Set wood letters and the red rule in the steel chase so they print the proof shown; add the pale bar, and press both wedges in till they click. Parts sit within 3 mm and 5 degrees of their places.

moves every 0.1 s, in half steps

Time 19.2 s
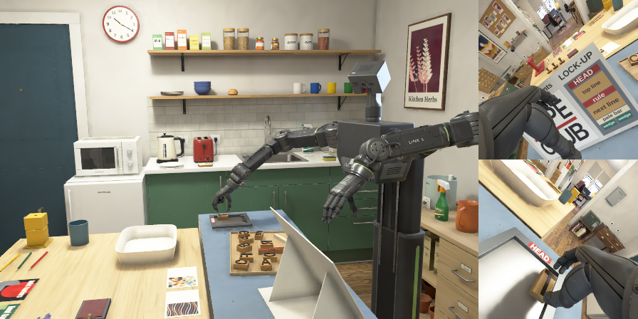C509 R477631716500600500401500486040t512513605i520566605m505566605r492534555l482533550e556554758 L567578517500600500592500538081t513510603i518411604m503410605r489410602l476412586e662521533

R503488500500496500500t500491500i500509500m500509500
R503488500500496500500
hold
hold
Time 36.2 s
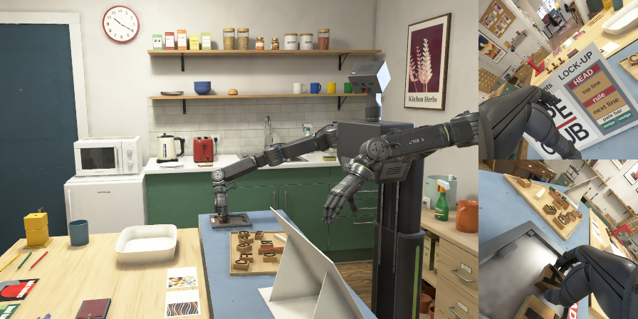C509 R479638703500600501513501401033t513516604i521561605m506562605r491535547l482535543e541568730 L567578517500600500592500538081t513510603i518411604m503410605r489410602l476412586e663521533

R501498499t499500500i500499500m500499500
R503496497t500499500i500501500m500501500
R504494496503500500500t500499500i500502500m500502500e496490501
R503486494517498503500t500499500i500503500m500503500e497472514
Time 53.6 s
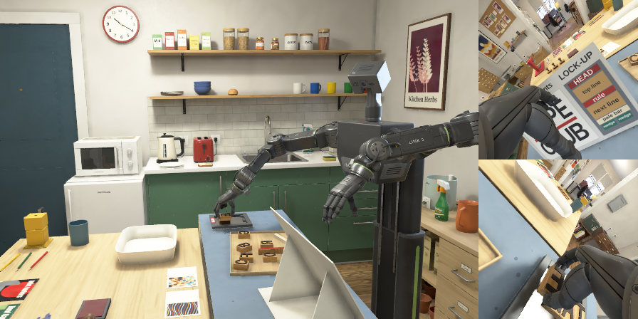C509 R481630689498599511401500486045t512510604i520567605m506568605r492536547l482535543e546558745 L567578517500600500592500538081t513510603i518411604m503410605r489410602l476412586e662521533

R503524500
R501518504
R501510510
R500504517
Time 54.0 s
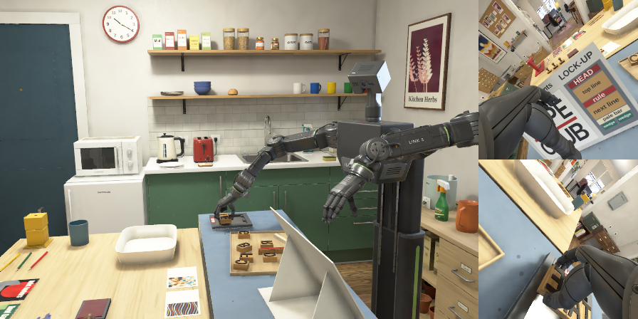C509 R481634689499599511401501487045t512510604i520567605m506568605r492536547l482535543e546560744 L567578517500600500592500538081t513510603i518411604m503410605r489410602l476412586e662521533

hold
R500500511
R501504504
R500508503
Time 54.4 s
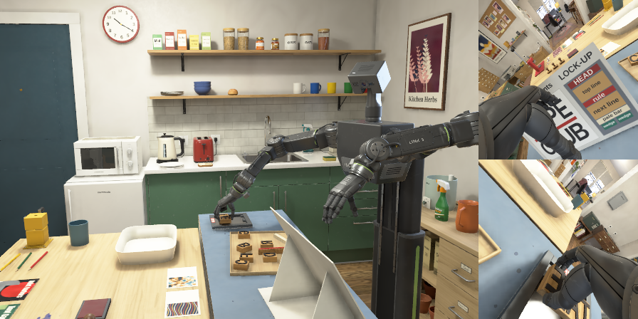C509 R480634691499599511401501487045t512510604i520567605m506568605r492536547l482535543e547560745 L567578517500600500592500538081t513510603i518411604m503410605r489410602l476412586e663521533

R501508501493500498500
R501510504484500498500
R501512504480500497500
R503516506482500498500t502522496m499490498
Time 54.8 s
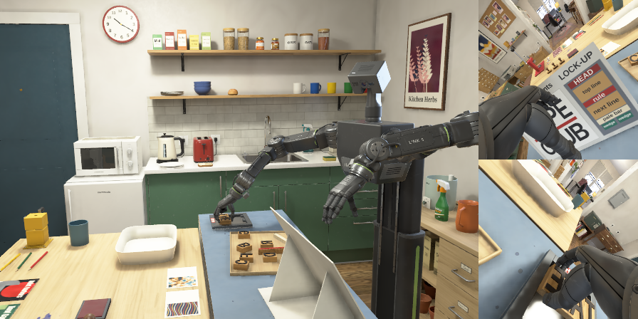C509 R480636691500600505401501487045t512510604i520567605m506568605r492536547l482535543e547560746 L567578517500600500592500538081t513510603i518411604m503410605r489410602l476412586e662521533

R503514503
hold
R501502501
hold
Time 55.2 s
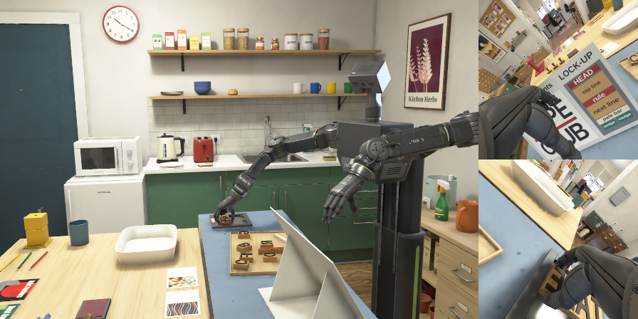C509 R480638691501600500401501487045t512510604i520568605m505568605r492536547l482535543e548561746 L567578517500600500592500538081t513510603i518411604m503410605r489410602l476412586e662521533

hold
R501498501t501511499i500494500m500495499
R500498500t499500500i500499500m500499500
Rt500499500i500501500m500501500
R500496500t500499500i500502500m500502500
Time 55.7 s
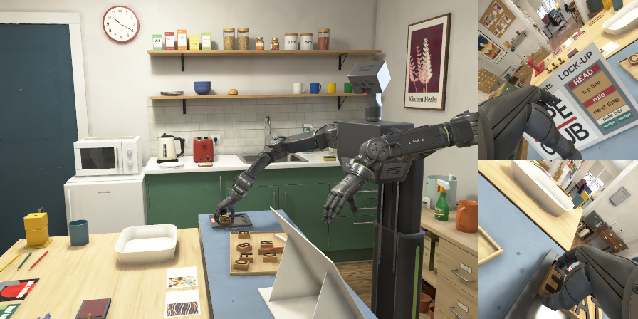C509 R480638691501600500401501487048t512508604i520568605m505568605r492536547l482535543e548561746 L567578517500600500592500538081t513510603i518411604m503410605r489410602l476412586e662521533

R501490501t500499500i500503500m500503500
R501480501t500498500i500503500m500503500
R501464501t500495500i500505500m500505500r500500502l500498502
R501454501r500499503l500499502
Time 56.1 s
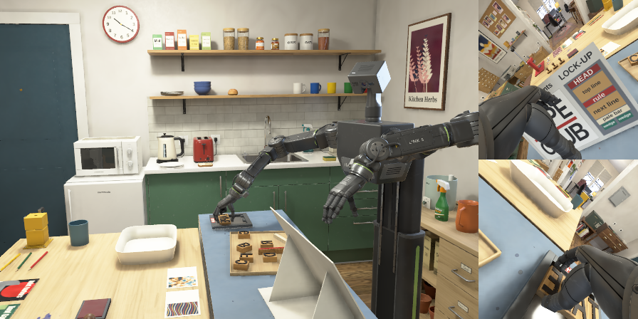C509 R480635691501600500401501487054t512506605i520572605m505572605r492536547l482535543e548560747 L567578517500600500592500538081t513510603i518411604m503410605r489410602l476412586e662521533

R503460500t500498500i500502500m500502500r500498506l501498504
R501476501l500500503
R501490501499500499500r500500503l500500502
Rr500500502l500500501
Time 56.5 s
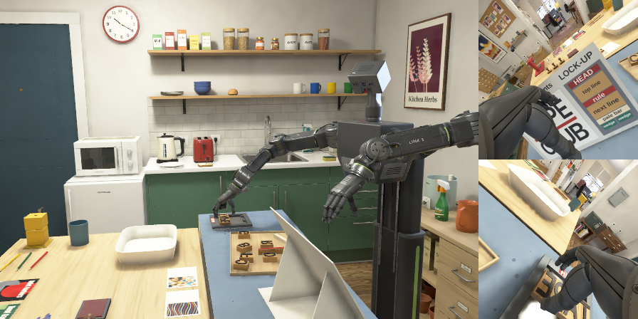C509 R480631691501600500401501487058t512504604i520574605m505575605r492534553l482534547e549558748 L567578517500600500592500538081t513510603i518411604m503410605r489410602l476412586e662521533

Rr500500502l501499503
Rr500500502
R512496486500492500500t501505500i500495500m500494500
R526490461500478500500t501511500i500489500m500489500e493494493
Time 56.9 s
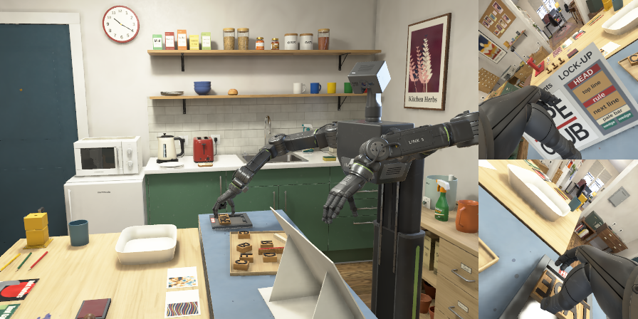C509 R480630691501600500401501486056t512505605i520573605m505573605r492534555l482533550e549558748 L567578517500600500592500538081t513510603i518411604m503410605r489410602l476412586e662521533

R548484429500460500500t500512500i500489500m500488500e492492491
R566478398500444500500t500511500i500488500m500488500e488488487
R580476379500432500500t500509500i500494500m500495500e482494476
R588476369499426501500t500503500i500494500m500495500e477494467
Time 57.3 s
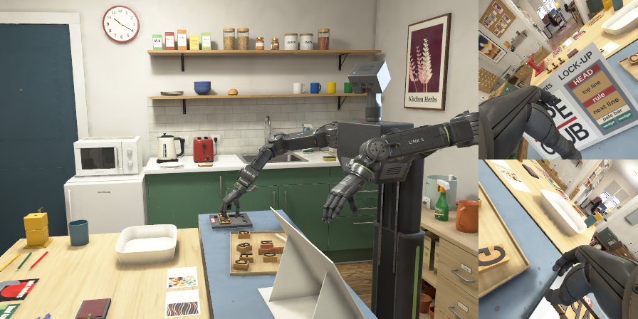C509 R489628677501600500408501461029t513518605i520559606m505559605r492534555l482533550e547557747 L567578517500600500592500538081t513510603i518411604m503410605r489410602l476412586e662521533

R589480365499424501500t500503500i500497500
R589486365499424501500t500502499i500497499m500497499
R590492363500422500500t501511497i499494498m500494498r500500498l500500498
R590498363499422499500t500501500i500501500m501500500r500499500l500501500
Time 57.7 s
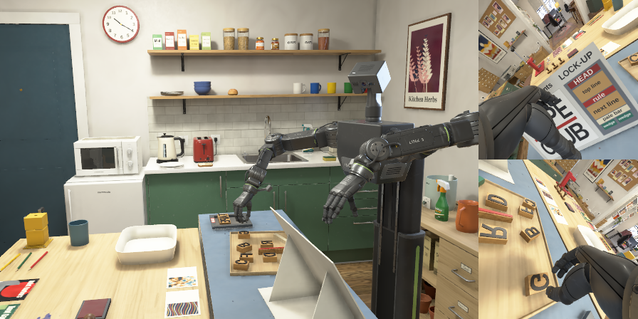C509 R503625655500600501432501426019t513523604i520555605m505555604r492534555l482533550e543557739 L567578517500600500592500538081t513510603i518411604m503410605r489410602l476412586e662521533

R590504363499422499500i500502501m500501501r500500501l500500501e461502410
R589508365499424499500m500503501l500500501e462500400
R589512365497424500500e464500385
R590518363497422500500
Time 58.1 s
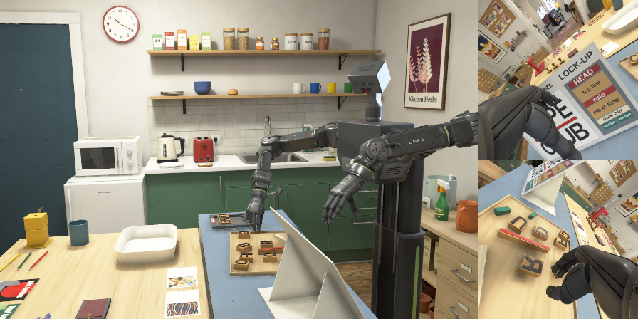C509 R517626633500600501470501405022t513522604i520557606m505557605r492534556l482533550e536557724 L567578517500600500592500538081t513510603i518411604m503410605r489410602l476412586e662521533

R583520373497428500500
R573518388497438500500
R555514419497454500500
R533508454
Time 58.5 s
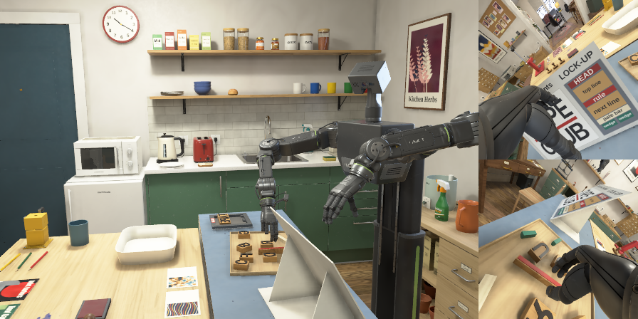C509 R529630613500600500506500400023t513522604i520557606m505557605r492534556l482533550e534560706 L567578516500600500592500538081t513510603i518411604m503410605r489410602l476412586e663521533

hold
hold
hold
hold
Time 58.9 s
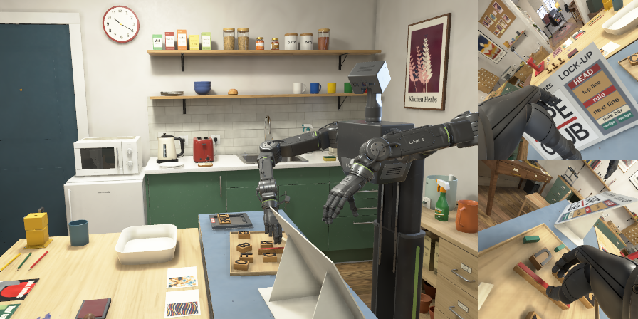C509 R531630611500600500511500401023t513522604i520557606m505557605r492534556l482533550e534561703 L567578517500600500592500538081t513510603i518411604m503410605r489410602l476412586e663521533

hold
hold
R501498504
hold
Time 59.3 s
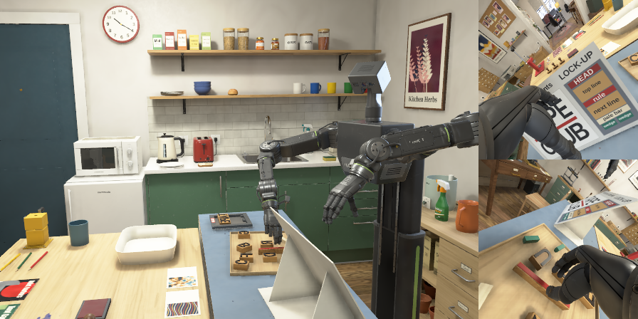C509 R531630611500600500511500401023t513522604i520557606m505557605r492534556l482533550e534561703 L567578516500600500592500538081t513510603i518411604m503410605r489410602l476412586e663521533

hold
hold
hold
R500518503
R501536504501498501500
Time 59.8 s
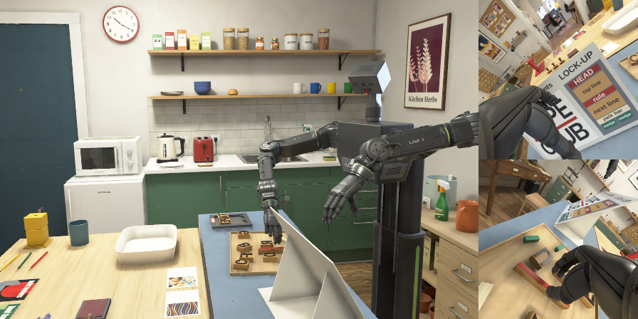C509 R531631611500600500511500401023t513522604i520557606m505557605r492534556l482533550e534561703 L567578516500600500592500538081t513510603i518411604m503410605r489410602l476412586e663521533

R501548504
R501544504
R500530503
R500516503
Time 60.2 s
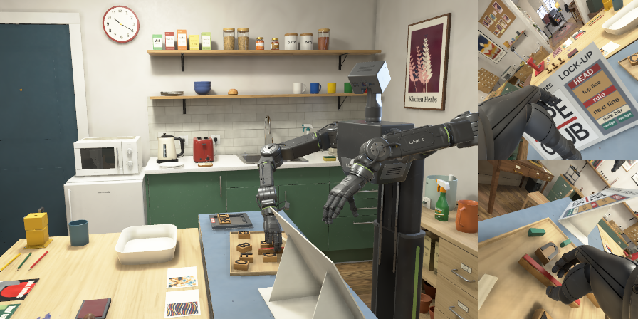C509 R531638611500600500512500401023t513522604i520557606m505557605r492534556l482533550e536565702 L567578516500600500592500538081t513510603i518411604m503410605r489410602l476412586e663521533

hold
hold
hold
Rt500503500i500496500m500497500
R503500503t500505500i500494500m500495500
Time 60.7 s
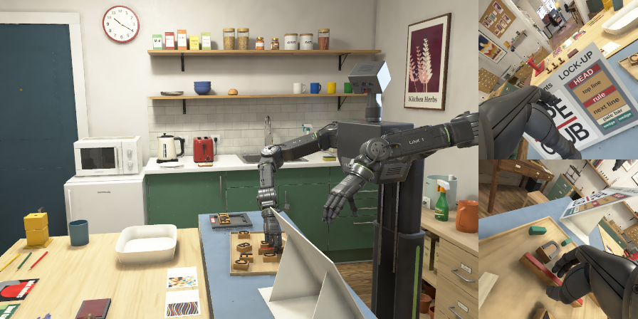C509 R531639611500600500512500401021t513522604i520556606m505556605r492534556l482533550e536566702 L567578517500600500592500538081t513510603i518411604m503410605r489410602l476412586e663521533

Rt500505500i500494500m500495500
Rt500505500i500494500m500495500
Rt500504500i500495500m500495500
R500498503t500504500i500498500m500495500
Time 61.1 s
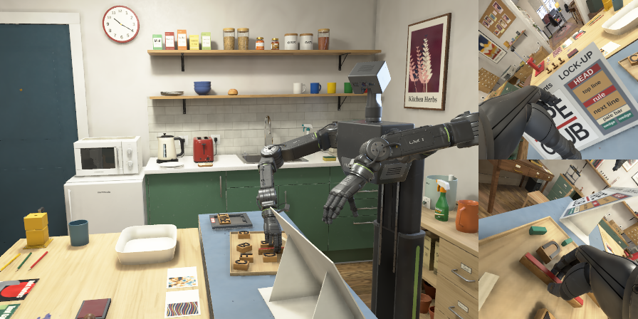C509 R531639611500600500512500401010t513527605i520550606m505550605r492534556l482533550e536566702 L567578517500600500592500538081t513510603i518411604m503410605r489410602l476412586e663521533

R500490503t500505499i499496499m500498499r500500499
R500482503t501514495i498493497m500495497r500500497l500500498e497486503
R503462503t502521491i498489495m499492495e493474504
R501446507499504499500t503521491i498489495m499491495l501500498e491466511
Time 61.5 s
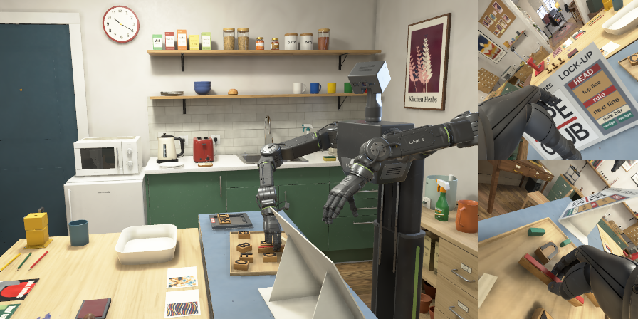C509 R531637611500600500512500401007t512529604i520549606m505549605r492534554l482533549e535564702 L567578517500600500592500538081t513510603i518411604m503410605r489410602l476412586e663521533

R492440530500514500500t503522491i498487495m499489495r500500498l501501498
R479444559500526500500r500500498
R461456595499542501500r500500498l500500498
R451468622499554501500r500500498l500500498
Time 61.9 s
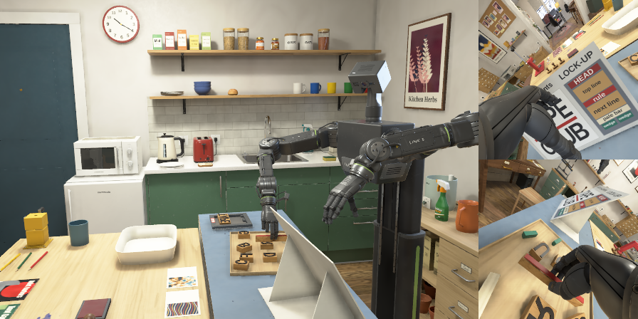C509 R528628618499600500500500400007t512529604i520548605m505549605r492534551l483534547e534557711 L567578516500600501592500538081t513510603i518411604m503410605r489410602l476412586e663521533

R445476639500562503500
R445482645501566501500r500500498l500500498
R445486645501566501500
R442488645501568501500e549492611
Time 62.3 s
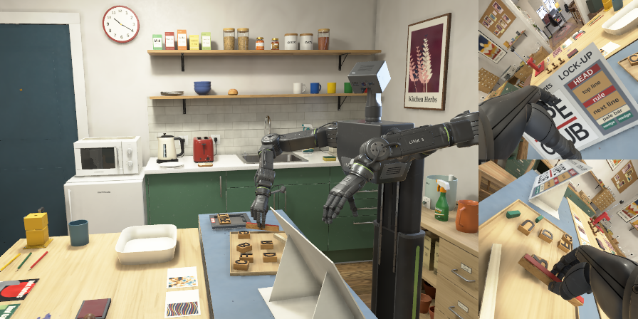C509 R519624641498600500465500406007t512529604i520548605m505549605r492534549l482534544e539556732 L567578517500600500592500538081t513510603i518411604m503410605r489410602l476412586e663521533

R442494645503566503500r499501498l500501499e550490599
R442498645503566503500e552490589
R442504645503566503500e551492576
R440508646501568501500
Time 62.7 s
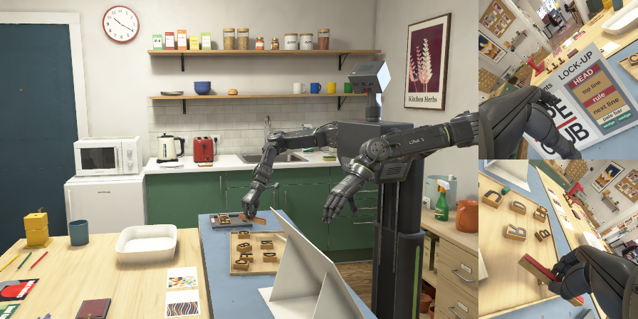C509 R509624664497600502433499426007t512529604i520548605m505549605r491535547l482534543e548554748 L567578517500600500592500538081t513510603i518411604m503410605r489410602l476412586e662521533

R440512646503568500500
R440516646504568501500
R440520646504566501500
R443522643504566501500
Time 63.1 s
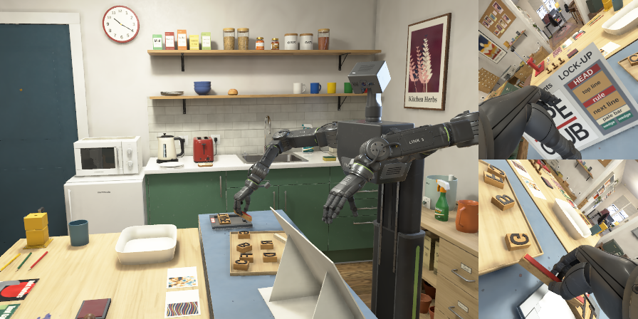C509 R499626687498600504410500456007t512529604i520548605m505549605r491535547l482535543e555554757 L567578517500600500592500538081t513510603i518411604m503410605r489410602l476412586e662521533

R448520628504558501500
R460518605504548501500
R473512567503532500500
hold
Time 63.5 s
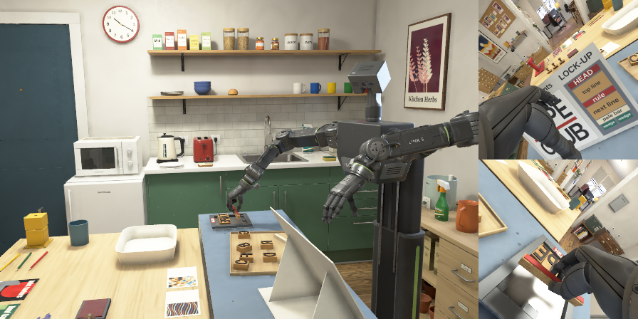C509 R491629706499600506401500483007t512529604i520548605m505549605r491535547l482535543e559554760 L567578517500600500592500538081t513510603i518411604m503410605r489410602l476412586e662521533

hold
hold
R501498501501500501500
hold
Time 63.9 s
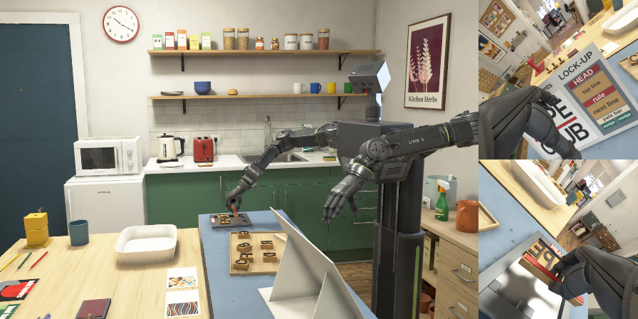C509 R491630707500600506401500486007t512529604i520548605m505549605r491535547l482535543e559554760 L567578517500600500592500538081t513510603i518411604m503410605r489410602l476412586e662521533

hold
hold
R501514501497502500500
R503528503494506500500
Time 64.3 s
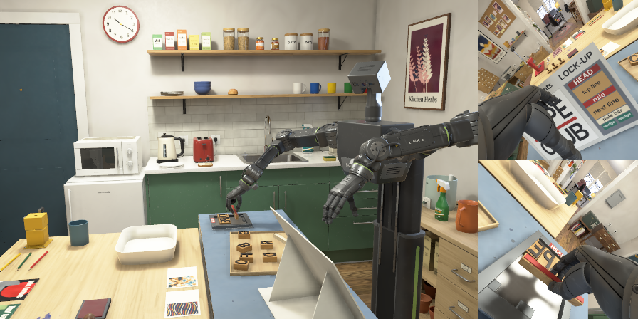C509 R491631707499600506401500487007t512529604i520548605m505549605r491535547l482535543e559554760 L567578517500600500592500538081t513510603i518411604m503410605r489410602l476412586e662521533

R503532503e492506491
R503526500496504501500
R503514494
R503506489
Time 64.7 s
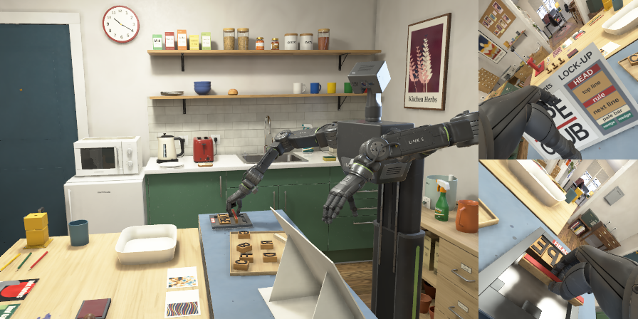C509 R491635707499600503401499489007t512529604i520548605m505549605r491535547l482535543e558555759 L567578517500600500592500538081t513510603i518411604m503410605r489410602l476412586e662521533

hold
R501500496497500500500t504522490m500490495r500501499l500501499
R501504501494500500500
R501508504492500500500
